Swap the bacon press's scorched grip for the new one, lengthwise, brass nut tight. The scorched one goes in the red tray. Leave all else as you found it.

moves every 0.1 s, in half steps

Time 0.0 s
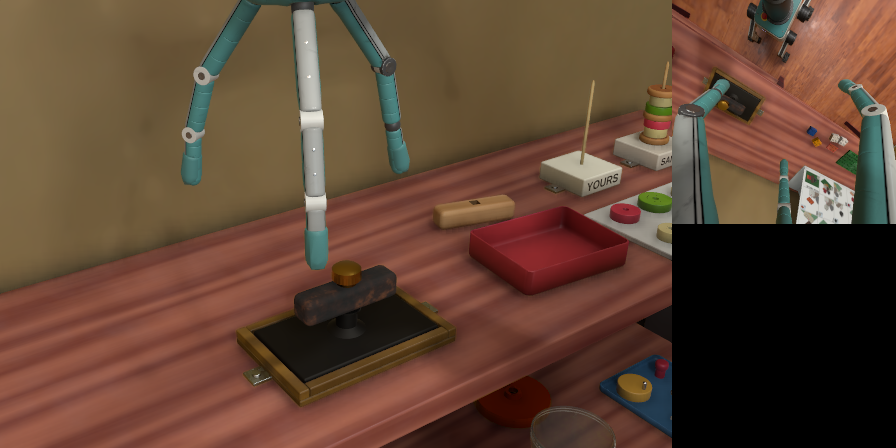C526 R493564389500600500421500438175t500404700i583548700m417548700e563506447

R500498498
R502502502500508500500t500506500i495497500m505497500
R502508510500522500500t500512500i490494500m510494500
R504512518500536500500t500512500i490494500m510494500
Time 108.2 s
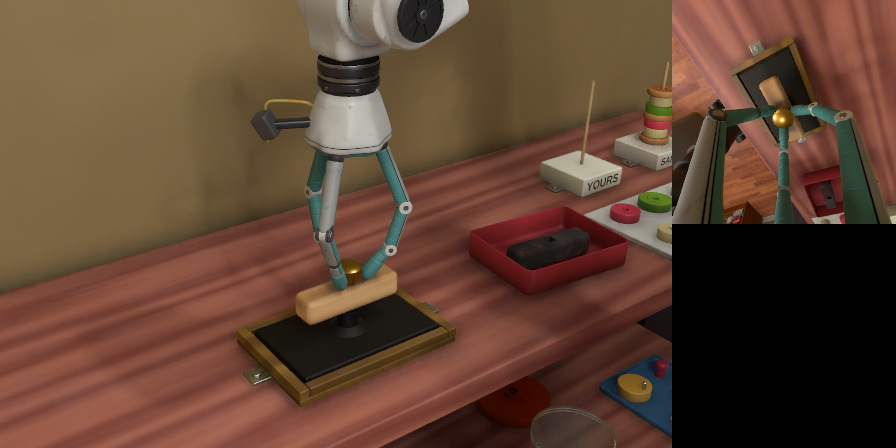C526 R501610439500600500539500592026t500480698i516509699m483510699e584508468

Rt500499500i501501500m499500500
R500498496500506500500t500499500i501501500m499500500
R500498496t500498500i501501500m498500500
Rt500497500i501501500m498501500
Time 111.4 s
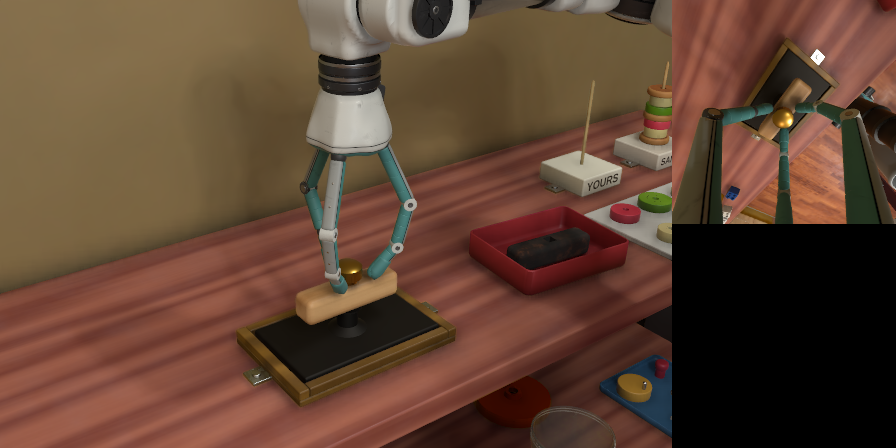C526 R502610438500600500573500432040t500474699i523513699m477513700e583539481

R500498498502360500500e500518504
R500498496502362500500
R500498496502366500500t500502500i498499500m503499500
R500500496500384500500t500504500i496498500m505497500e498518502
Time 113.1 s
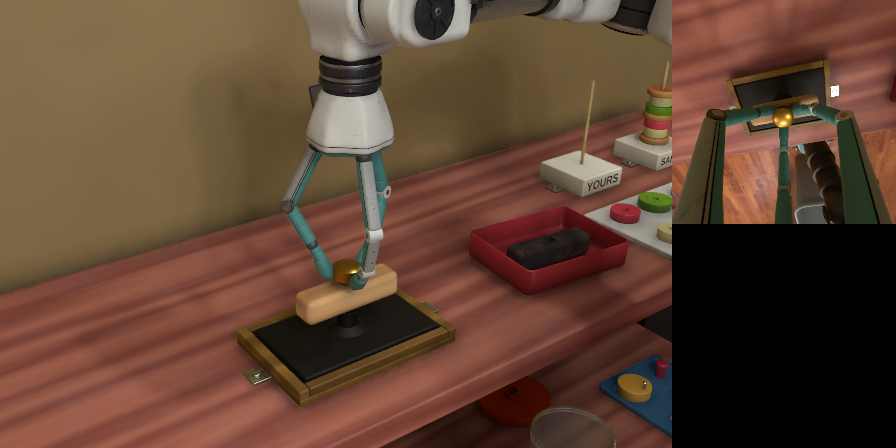C526 R502610438500600500598500479026t500479699i516509699m485508699e583542482

R502498498500636500500
R500498498500638500500t500516495i481490493m520488492
R500498496500638498500t500519494i479488491m523487490e502478496
R500498496500638498500t500521494i477486491m526486489
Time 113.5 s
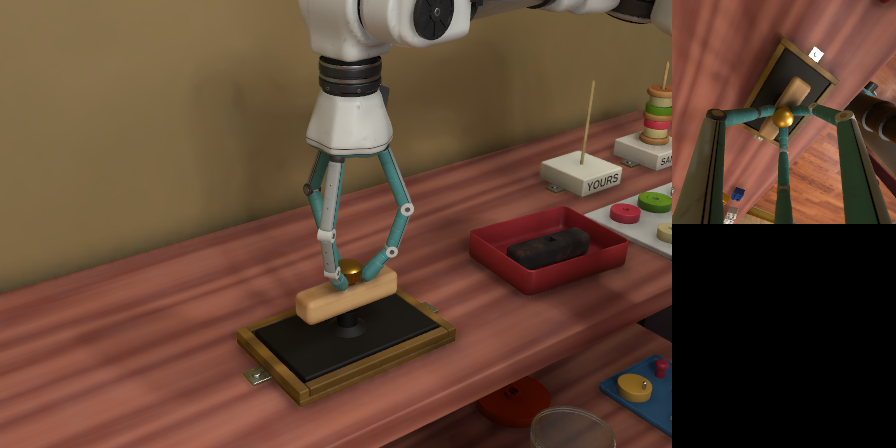C526 R502610438500600500554500416025t500479698i516509698m484508699e583539481

R502498496502640498500
R502498496502640500500e502472494
R502498498500638500500t500520494
R502498496500638500500
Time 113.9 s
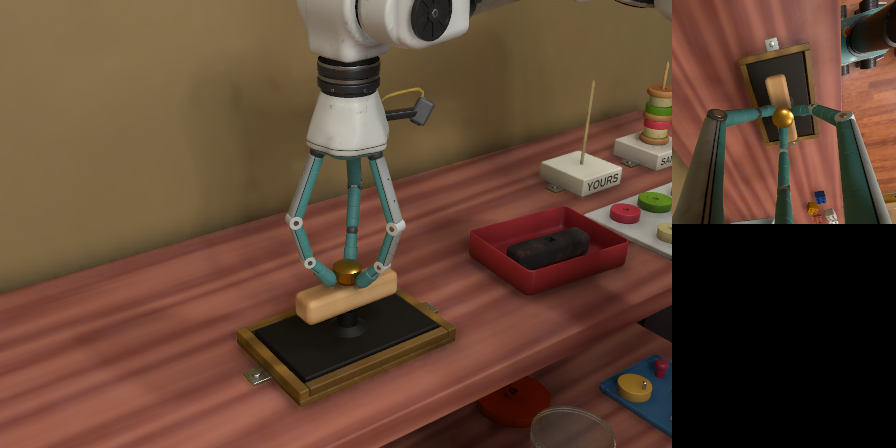C526 R501610438500600500478500402025t500480699i515509699m484509699e583534480

R502498496500638500500e504472492
R502498496500638498500
R502498496500638498500
R502498496498640500500e502468490
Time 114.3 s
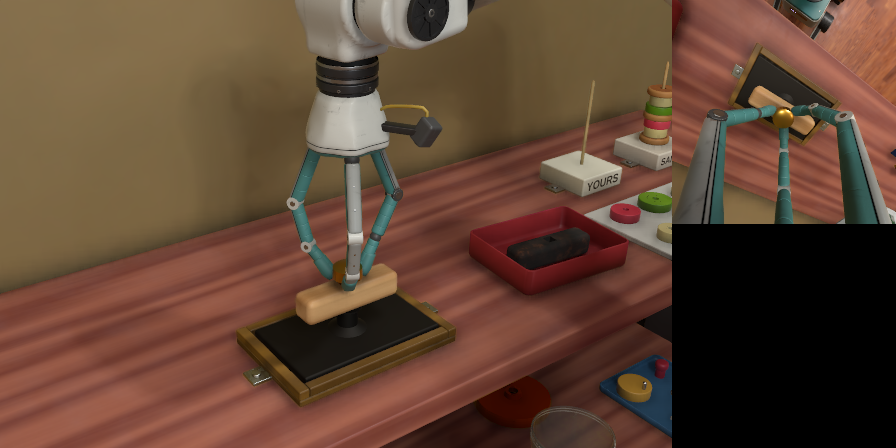C526 R501610438500600500415500447025t500480698i515510699m484509699e583530479

R502498496500640500500
R502498496500638500500i477484490
R502498494500638500500e502468488
R502498496500638500500
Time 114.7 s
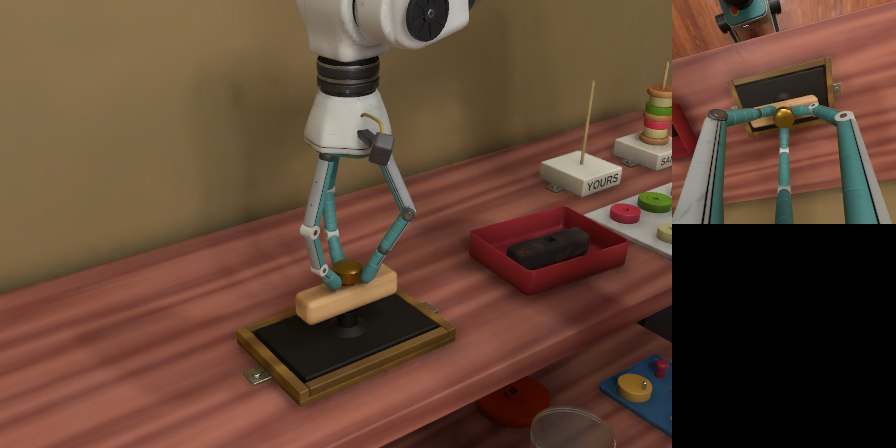C526 R501610438500600500401500514025t500481698i516510699m484510699e584524477

R502498496500638500500
R502498496500638500500t500517494m526483488e500466484
R502498496498638500500
R502498496498640500500e500458478
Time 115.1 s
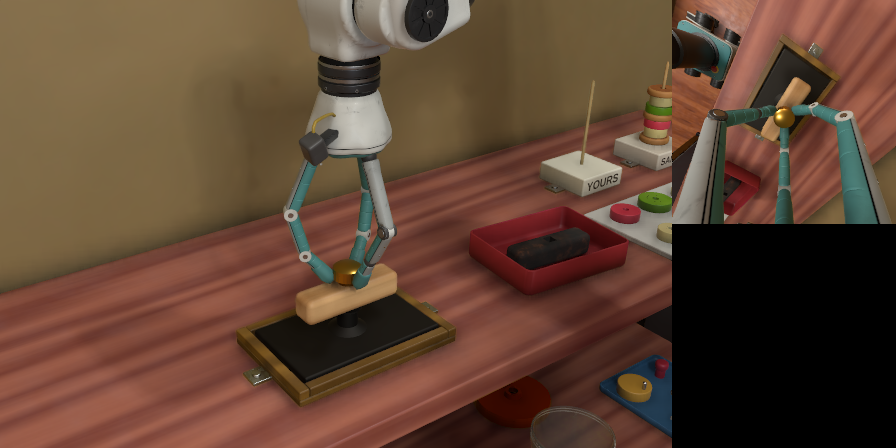C526 R502610439500600500448500586025t500481698i516510699m485510699e584518474

R500498496500640500500
R500498496500638500500
R500498494500626500500t500518494i474485489e496462474
R500498496500606500500
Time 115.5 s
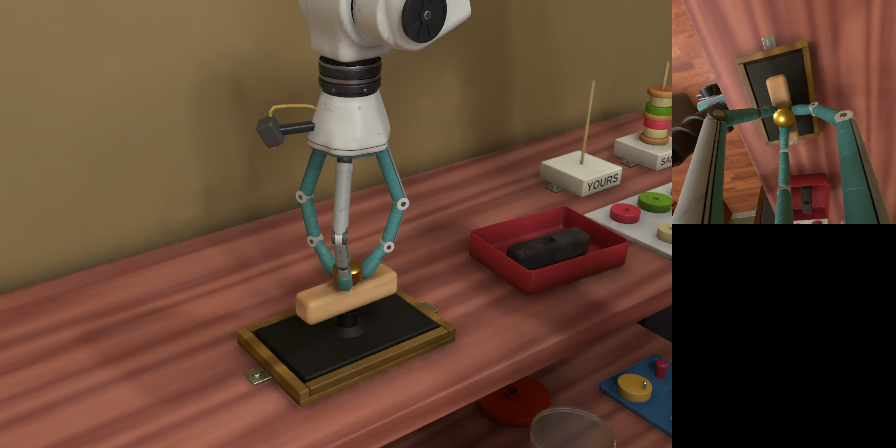C526 R502610439500600500522500598025t500481698i517510699m485510699e584511470

R500498496500576500500t500509497i487492495m513491495
Rt500501500i500499500m501500500
R500498496500520500500t500499500i501500500m499501500
R500498496500506500500t500499500i501501500m499501500
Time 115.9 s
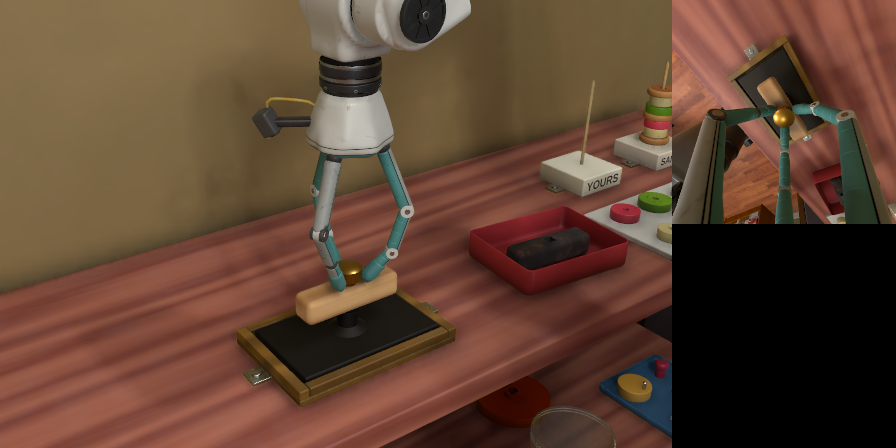C526 R502610438500600500546500589029t500479699i519511700m484511699e584508468

Rt500498500i501501500m498500500
Rt500498500i501501500m498501500
Rt500497500i503501500m497501500
Rt500499500i502501500
R500498498500496500500t500499500i502501500m496501500
R500498498500478500500m497501500
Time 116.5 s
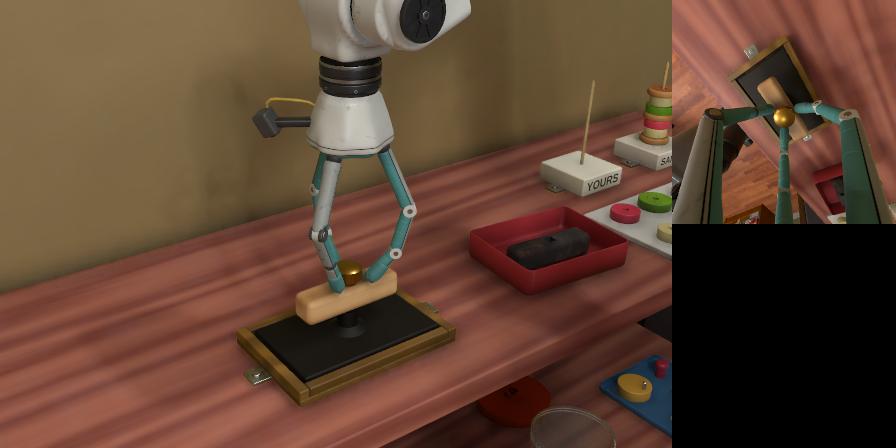C526 R502610438500600500545500589037t500476699i522512700m479513700e584508468

R500498498500454500500t500498501i501501500
R500498498500420500500e502526518
R500498498500390500500m499500500
R500498498500372500500
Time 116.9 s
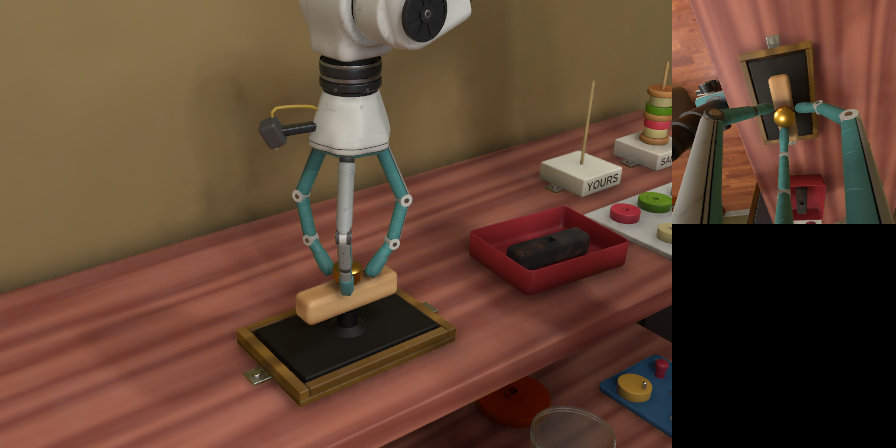C526 R502610438500600500499500600040t500474700i523513700m477513700e584511471

R498498496500364500500e500544526
R498498496500362500500
R500498496500362500500
R500498498500362500500e500542520
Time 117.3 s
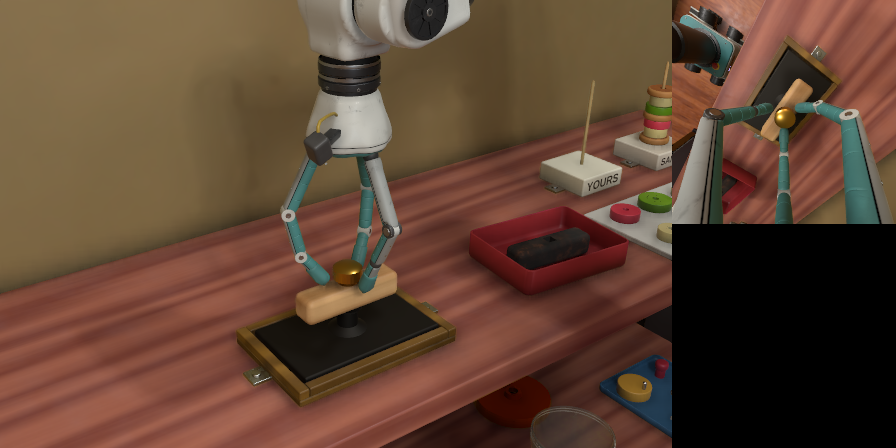C526 R502610438500600499429501570040t500474700i523513700m477513700e584519475

R500500498500362500500
R498498498500362500500e500538516
R500498496500362500500
R500498498500362500500e500530512
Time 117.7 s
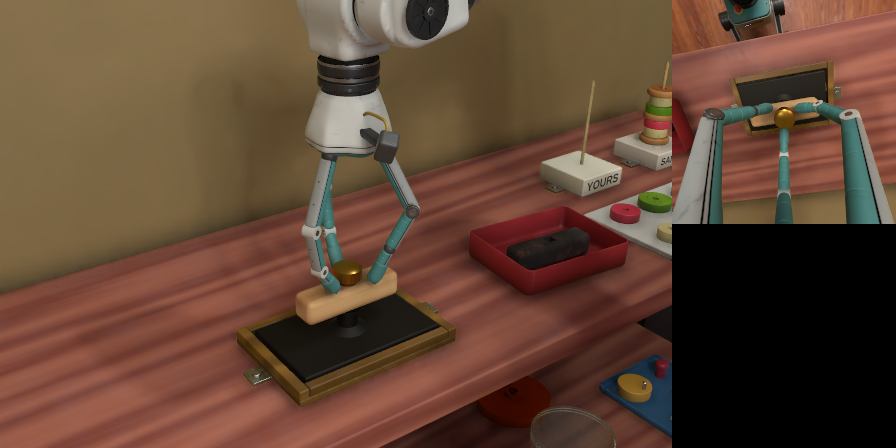C526 R502610438500600499400500498040t500474700i523513700m477513700e584525477

R500498498500362500500
R500498498500362500500
R500498496500360500500
R500498496500360500500e500528510
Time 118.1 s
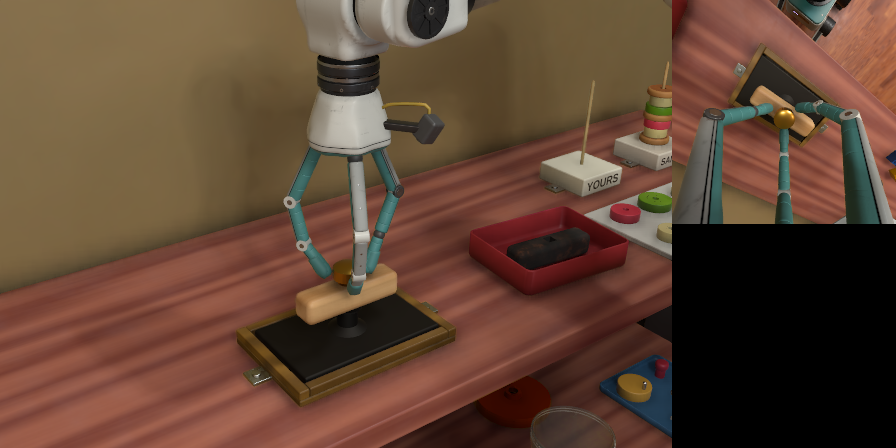C526 R502610438501600499431500427040t500474700i523513700m477513700e584530479

R498498496500360502500
R498498496502362502500
R500498496502362500500
R500498498502362500500e498526506
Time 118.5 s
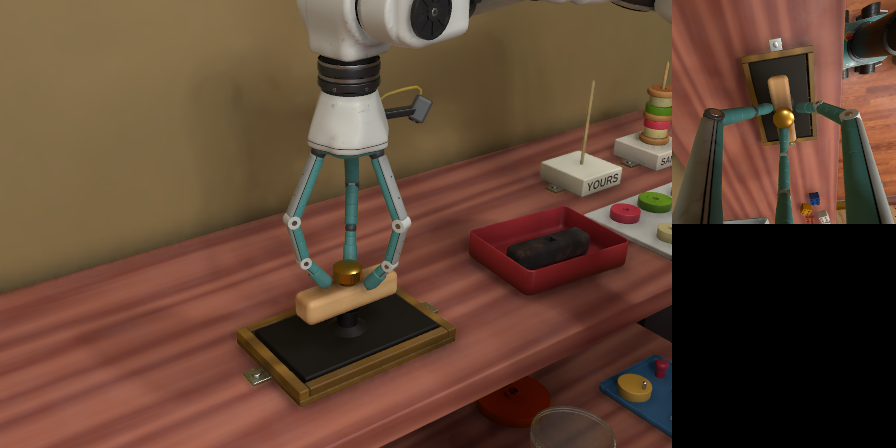C526 R502610438500600500504500400040t500474700i523513700m477513700e583535480

R500498498500362500500
R500498498500362500500e500524506
R500498498500362500500
R500498496500360500500e500518504
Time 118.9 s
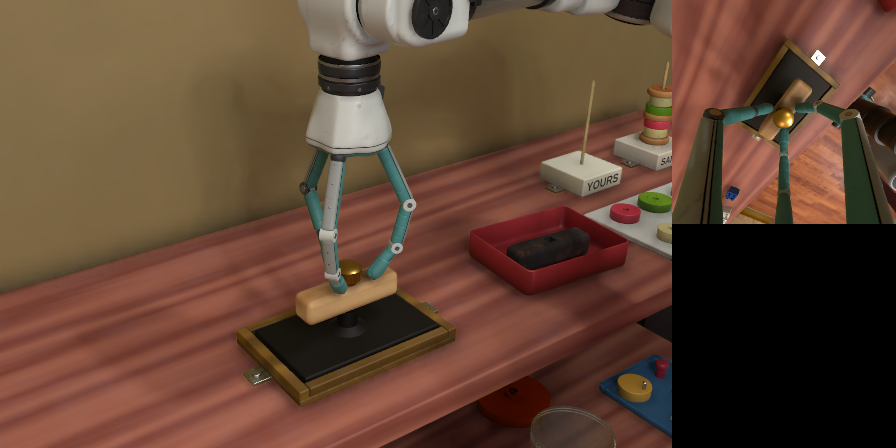C526 R502610438500600500574500432040t500474700i523513700m477513700e583539481

R500498496500360500500
R500496496500360500500
R500498496500366500500t500503500i497498500m503498500
R500500496500384500500t500505500i495497500m504497500e498518502
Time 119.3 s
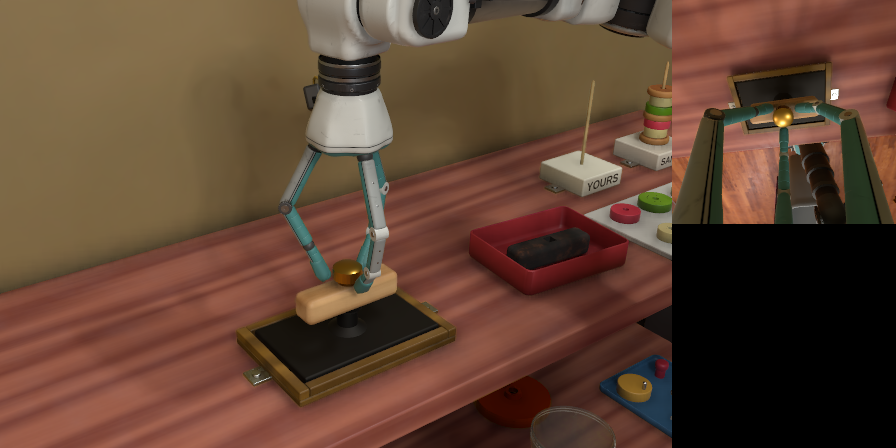C526 R502610438500600500600500504036t500476700i521512700m478512700e582543482

R500498498502408500500t500505500m504497500
R500498498500442500500t500505500i495497500m505498500
Rt500501500i495497500m505498500
R500498496500490500500i499500500m505498500
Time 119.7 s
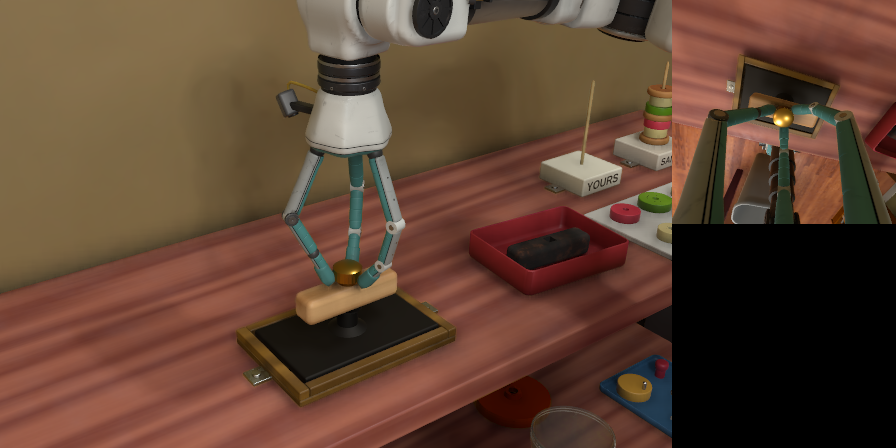C526 R502610438500600500593500536028t500478700i517510700m483510700e582544482

Rt500506498i494496498m505497498
Rt500515495i484491494m515491494
Rt500518494i480489492m518489492
R500498498500512500500t500516495
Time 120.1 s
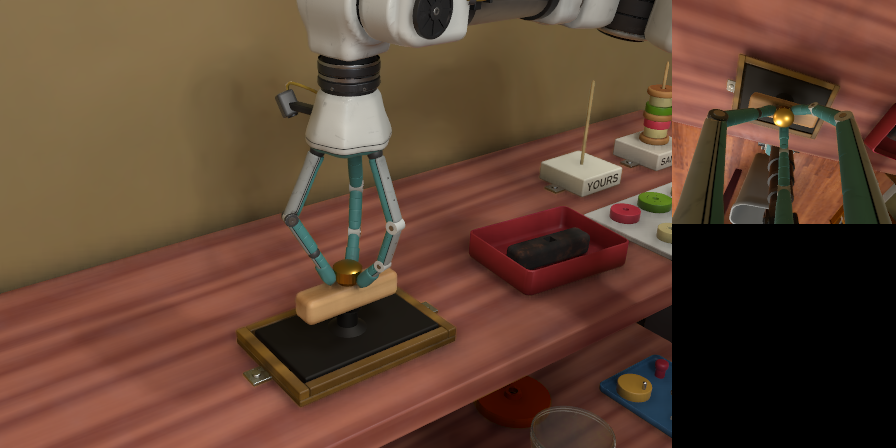C526 R502610438500600500593500536025t500480699i516510700m484509699e582544482

R500498498500532500500i481489492
R500498498500564500500
R500498496500596500500i481489493e504488500
R502498496500620500500
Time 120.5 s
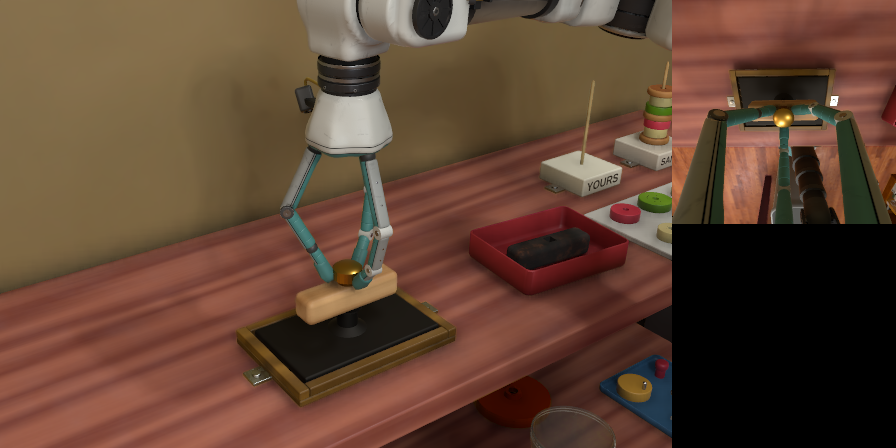C526 R502610438500600500600500507025t500480699i516509699m484509699e582543482

R502498496500632500500e504478498
R502498496502638500500
R500498496502638500500t500518495i479488492m519488492
R502498496500638500500t500520494i477487490m522486491e502478496
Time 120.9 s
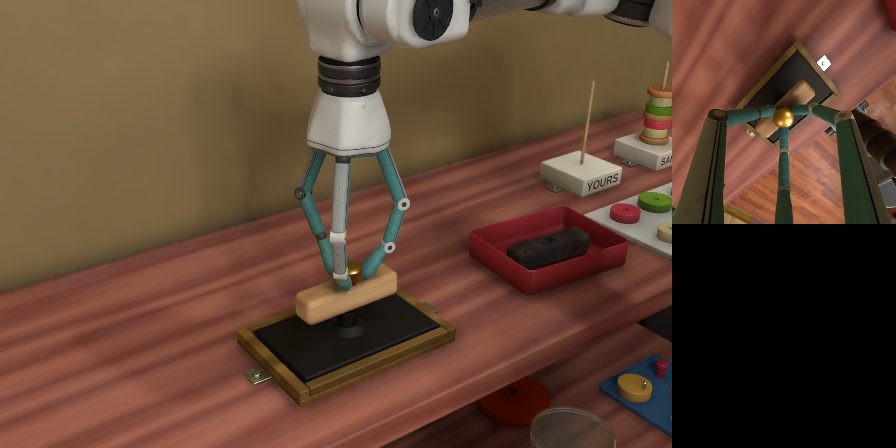C526 R502610438500600500570500429025t500480699i516509699m484509699e583540481

R502498496500638500500t500522493i474485489m525485489
R502498496500640500500
R502498496500640500500t500521493e504476496
R502498496500640500500i475486489
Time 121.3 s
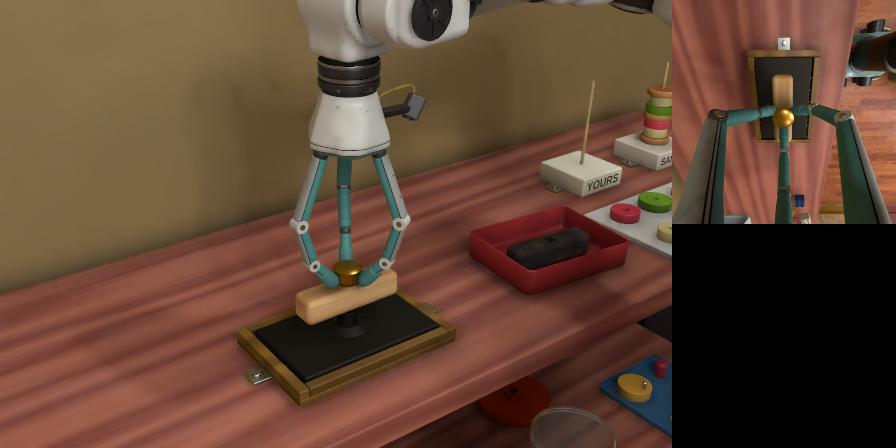C526 R502610438500600500498500400025t500480699i516509699m484509699e583536481

R502498496500638500500
R502498496500638498500
R502498496500638498500i474487489m524483489
R500498496500492500500i472489489m522480489e498518504
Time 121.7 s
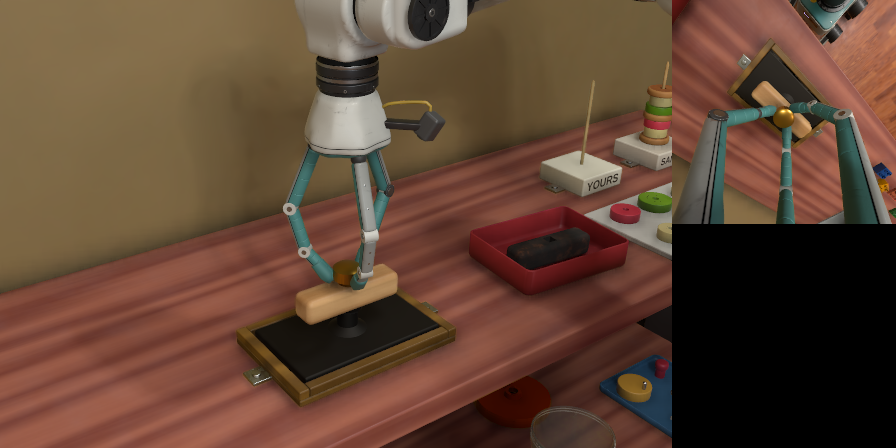C526 R501610438500600500430500429025t500481699i518505699m487514699e583532480

Ri471492489m520477489e502508504
Ri471494489m519475489
hold
Ri474489490m524480489
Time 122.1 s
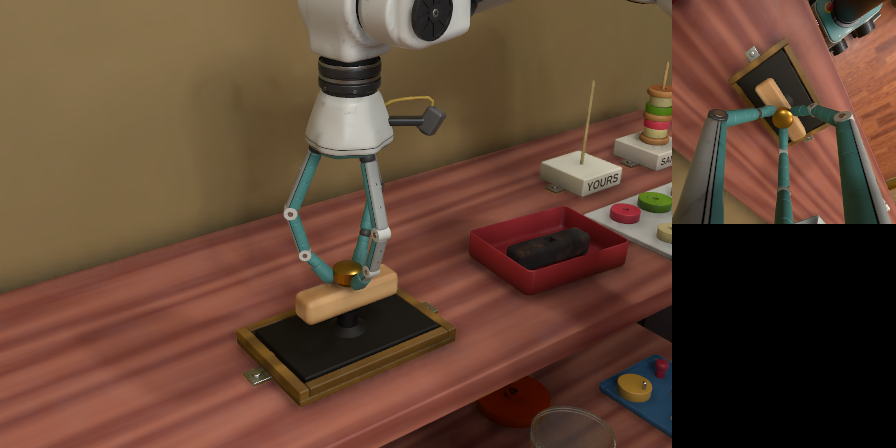C526 R502610438500600500454500411025t500480699i514509699m482509699e583533480

Rt500523493i473487489m528480487
Rt500533486i461479479m541473477
Rt500535486i459478478m542472476
R498498498500506500500t500533487i461479480m541472477
R500496498500516500500i461479479
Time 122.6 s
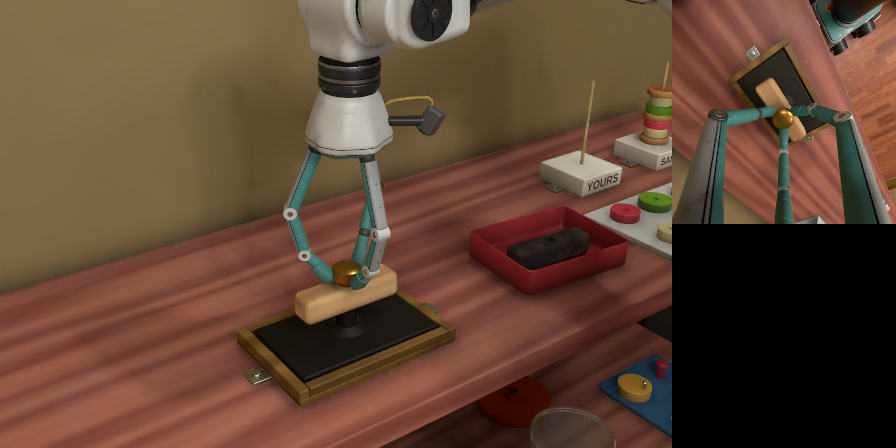C526 R502610438500600500453500412024t500481698i514509699m483509699e583533480

R500496498500522500500t500529489i464481482m537474480
R500498498502526500500t500532487i460480479m541472477
R500498498502528500500t500534486i458479477m542470475
R500498496500528500500i457480477m541469475
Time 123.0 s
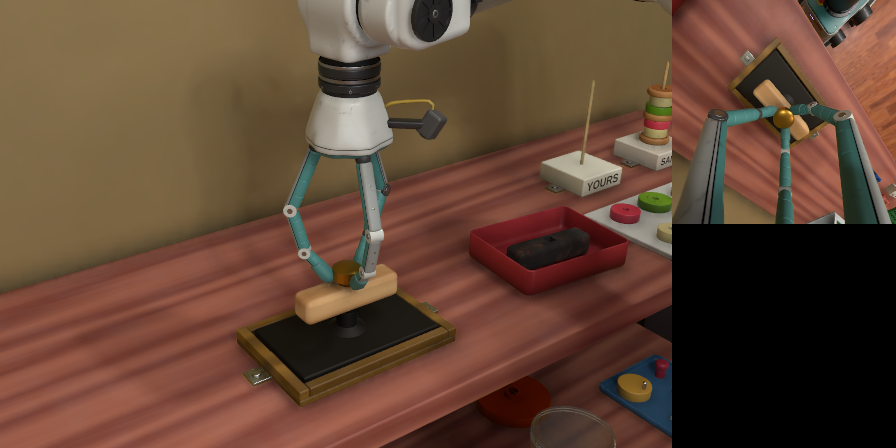C526 R502610438500600500441500420024t500481698i516507699m485512699e583532480

R500496496500528500500i456481477m540467475
R500496496500528500500i455482477m539466475
R500496498500528500500
R498498498500528500500i455485478m537464476
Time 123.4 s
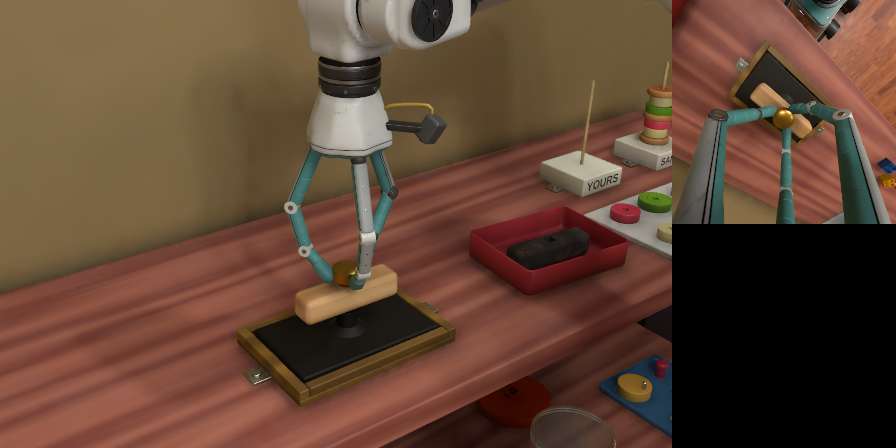C526 R502610438500600500429500430024t500482698i516505699m486513699e583532480

R498496498500528500500
R500496498500528500500i454488478m536462476
R500496498500528500500m535461475
R500496498500528500500i453490478m534460475
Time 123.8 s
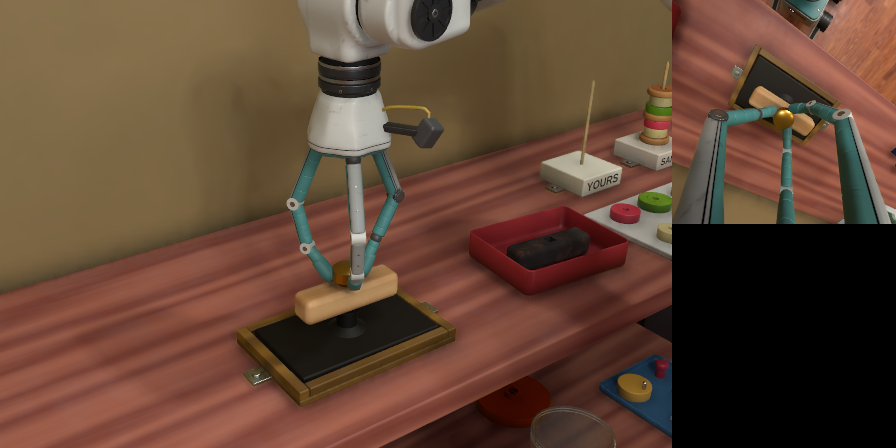C526 R502610438500600500419500441024t500482698i516505699m487514699e584531479

R500496498502530500500
R498498500502530500500i453491478m534458475e500488496
R498498500502530500500i453492479m533458475
R500496500500528500500t500529489i459493482m529463479
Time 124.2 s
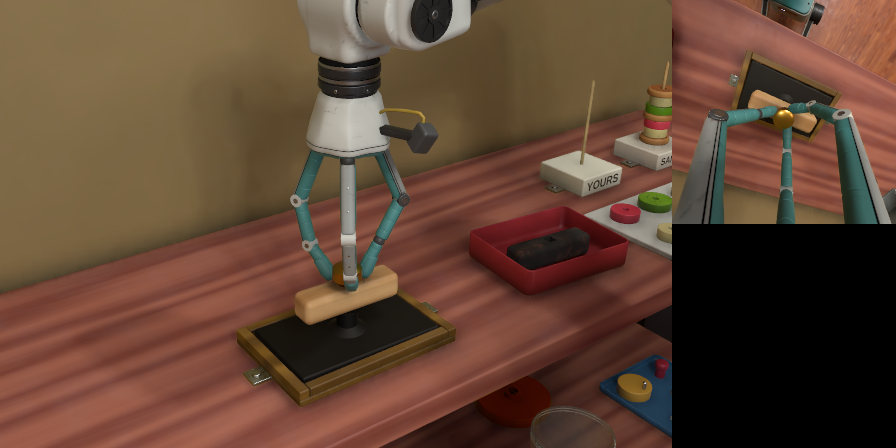C526 R502610438500600500411500455024t500482698i516504699m487514699e583530479

R500496500500522500500t500512496i483496495m514486494
Rt500499500i500501500m499500500
R500496500500508500500i500501500
Rt500498500i500502500m496499500
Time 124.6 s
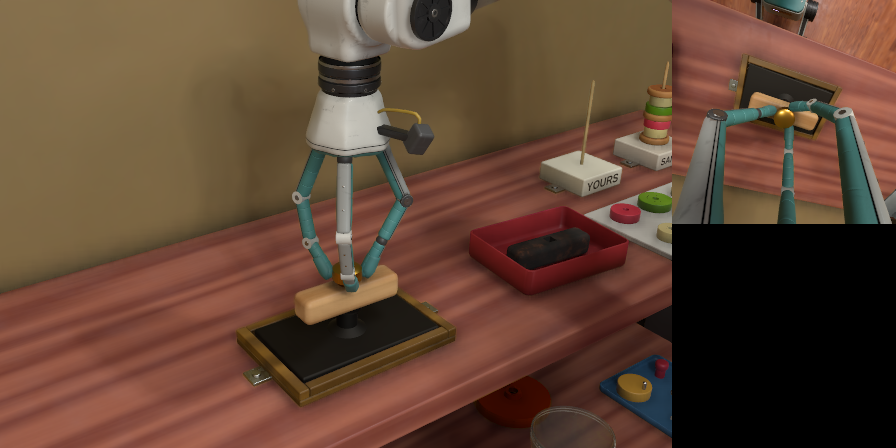C526 R502610438500600500408500462029t500480698i520504699m487517699e584529479

Rt500498500i500502500
Rt500496500i502504500m495500500
Rt500492501i506510500m490500501
Ri507511500m491500501
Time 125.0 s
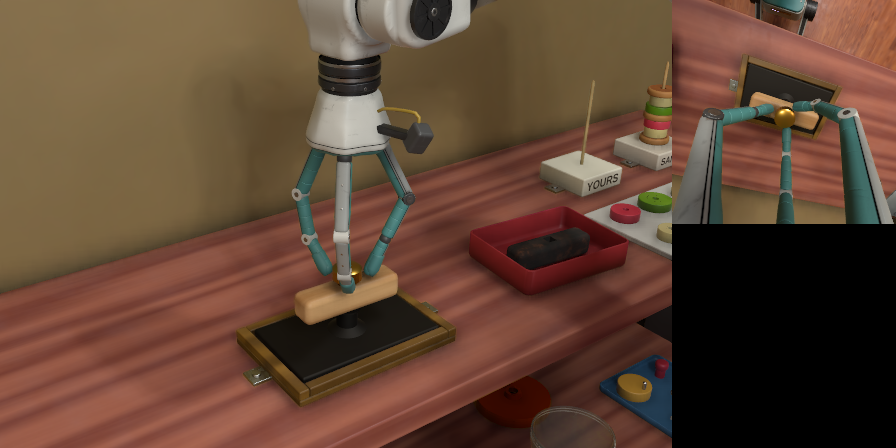C526 R502610438500600500407500462041t500473699i524511699m478516699e584529479

Ri504506500m494499500
R500494496t500497500i502502500m497500500
R500480496t500497500m498500500
R502456496
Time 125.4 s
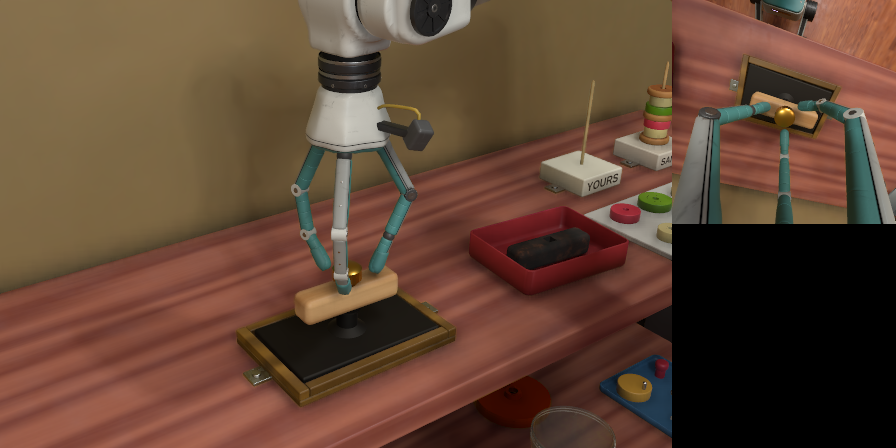C526 R502608438500600500407500462049t500469699i527515699m474516699e584529479

R508426494
R522404488
R546396481e536444495
R564402475
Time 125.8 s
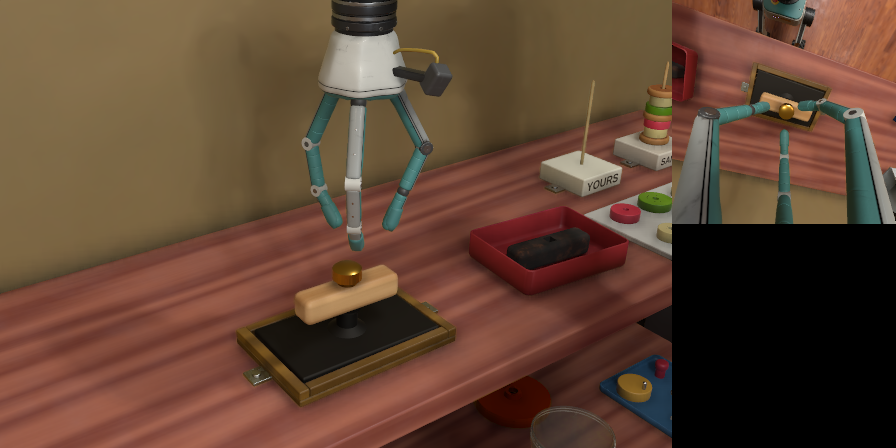C526 R506593437499600500407500462050t500469699i527515699m473516700e587522478

R572420473
R566440475500500498500
R550458481
R532472485
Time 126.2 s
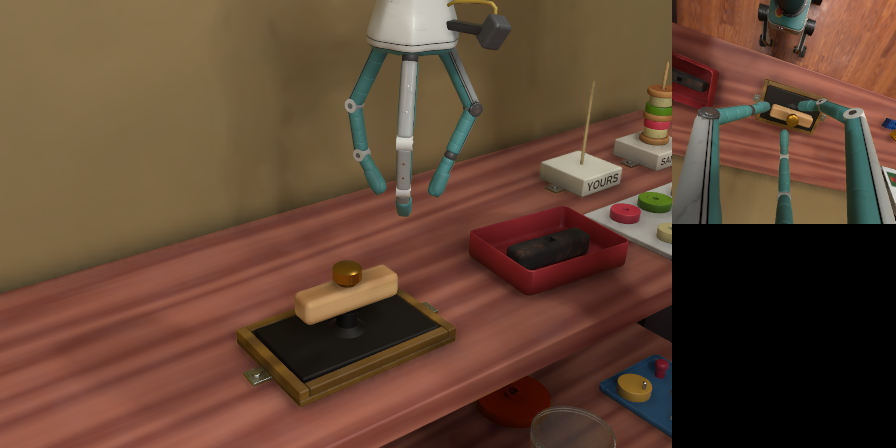C526 R517583433500600500407500462050t500469699i527515699m473516700e596515479

hold
R506492494
hold
hold
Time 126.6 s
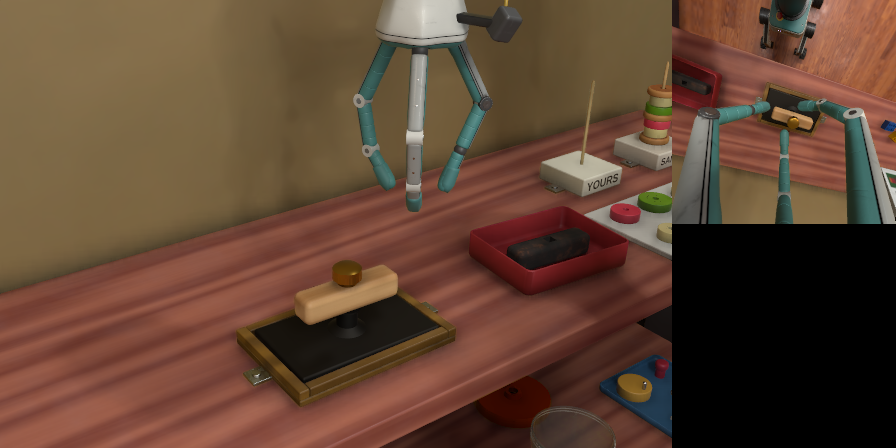C526 R518582433500600500407500462050t500469699i527515699m473516700e597514479

R500498496
hold
hold
hold
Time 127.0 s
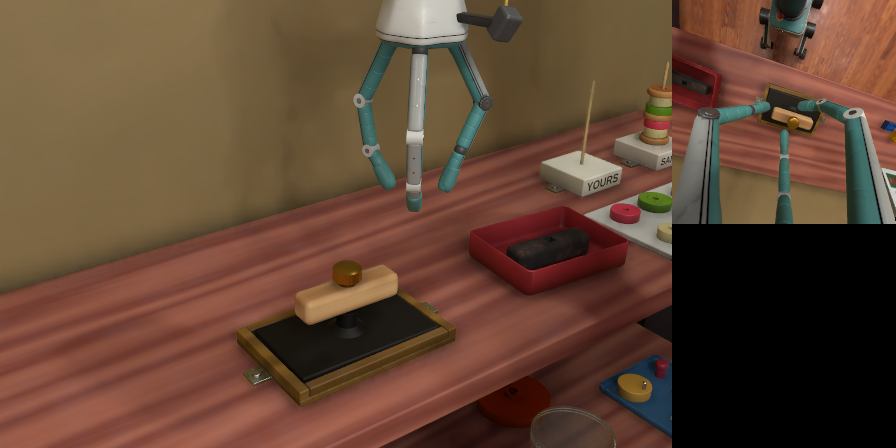C526 R518582433500600500407500462050t500469699i527515699m473516700e597514478

hold
hold
hold
hold
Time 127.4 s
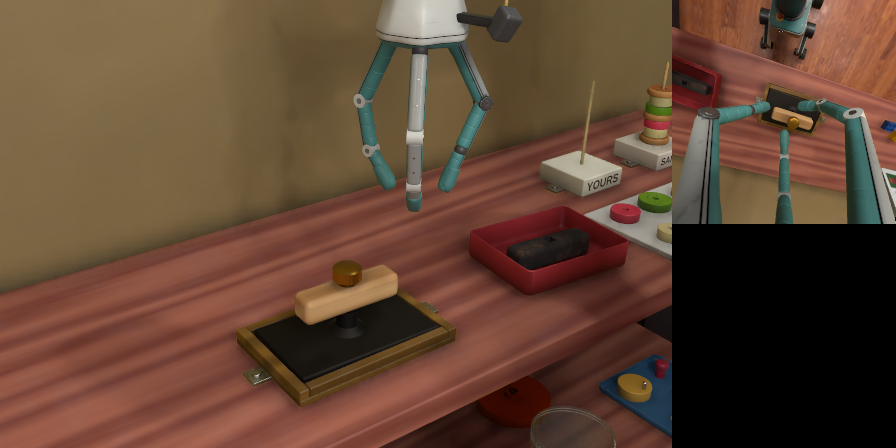C526 R518582433500600500407500462050t500469699i527515699m473516700e597514478

done
